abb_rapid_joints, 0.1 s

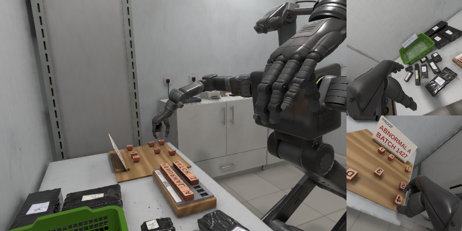R joints 86 92 -87 119 61 -51 43, 446 -429 60, 0 0 -100, 100 -10 0, 23, tips 15 20 125, 15 73 125, 7 43 74, -10 40 66, -21 39 60. L joints 120 70 -73 97 85 -92 26, 497 397 336, 0 0 -100, -100 0 0, 96, tips 15 12 123, 21 -106 124, 4 -106 125, -13 -107 122, -28 -104 102. Torso joints 183. Base. Camera 808 664 415, -36 -91 -21, -92 38 -5
T_ROB_R: MoveAbsJ [86.3,92.1,-87.0,118.7,61.1,-51.2,43.0], vmax, fine, tool0;
T_ROB_R: g_MoveTo 23.2;
T_ROB_R: Set_thumb [14.7,20.0,124.6];
T_ROB_R: Set_index [14.8,72.9,125.1];
T_ROB_R: Set_middle [6.6,43.4,74.3];
T_ROB_R: Set_ring [-9.7,40.2,65.9];
T_ROB_R: Set_little [-21.0,38.8,59.7];
T_ROB_L: MoveAbsJ [120.2,70.4,-73.2,97.1,84.9,-92.3,25.8], vmax, fine, tool0;
T_ROB_L: g_MoveTo 96.0;
T_ROB_L: Set_thumb [15.1,12.0,123.1];
T_ROB_L: Set_index [21.1,-105.7,124.2];
T_ROB_L: Set_middle [4.0,-106.2,125.3];
T_ROB_L: Set_ring [-12.5,-106.9,121.6];
T_ROB_L: Set_little [-28.1,-104.4,102.2];
Set_torso [183.1];
Set_base [0.0,0.0,0.0];

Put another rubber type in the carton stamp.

T_ROB_R: MoveAbsJ [84.3,91.4,-88.5,118.1,58.1,-48.5,45.1], vmax, fine, tool0;
T_ROB_R: g_MoveTo 17.9;
T_ROB_R: Set_thumb [15.7,25.0,123.6];
T_ROB_R: Set_index [15.8,69.9,125.1];
T_ROB_R: Set_middle [6.6,43.6,73.7];
T_ROB_R: Set_ring [-9.9,40.2,65.5];
T_ROB_R: Set_little [-20.7,38.7,59.8];
Set_base [-0.1,-0.1,0.0];
